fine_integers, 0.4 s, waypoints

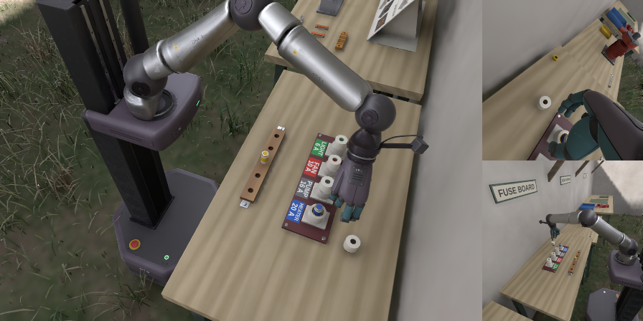R 663 -116 124, -3 21 -98, 8 -97 -21, 51, tips 15 14 124, 24 80 125, 6 80 125, -10 40 66, -22 39 60. Base. Camera 583 -614 848, -22 57 -79, 93 37 0
66344,-11553,12398,-29259,-1272,235,5141,1477,1352,12442,2399,7996,12548,629,7990,12500,-989,4032,6584,-2150,3875,5991,0,0,0

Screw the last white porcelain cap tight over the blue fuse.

69110,-15089,10054,-26043,-14019,1496,5142,1486,1346,12443,2397,8015,12549,627,7995,12496,-991,4036,6584,-2129,3870,5997,-2,-14,-6
